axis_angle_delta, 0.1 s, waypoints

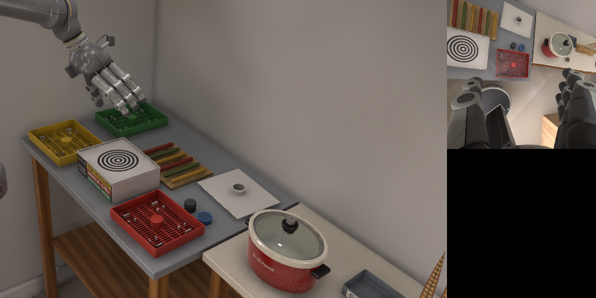R 376 -292 426, 13 -49 -86, -53 -77 36, 152, tips 0 -92 176, 30 90 178, 0 90 178, -30 90 178. Base. Camera -855 -804 1085, 85 13 -51, 21 -97 10

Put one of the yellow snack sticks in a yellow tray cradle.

position: 0.0 0.0 0.0
base: 0.0 0.0 8.2
